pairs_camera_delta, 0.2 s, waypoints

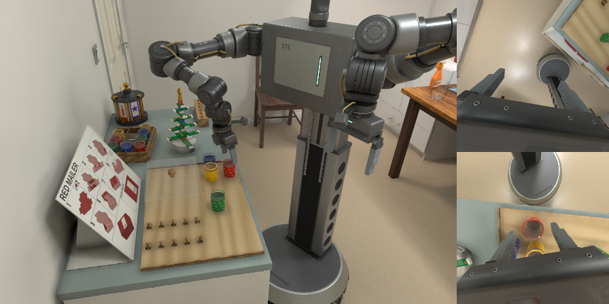R 4 13 1311, 19 78 59, 47 46 -76, 72. L 295 14 820, 1 85 52, -55 -43 72, 110. Base. Camera 801, -1 -85 -52

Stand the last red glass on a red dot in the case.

R: position x=-1 y=+12 z=+8 | L: position x=+0 y=+0 z=+0 | base forward=+0 left=+0 turn_left=+0.0
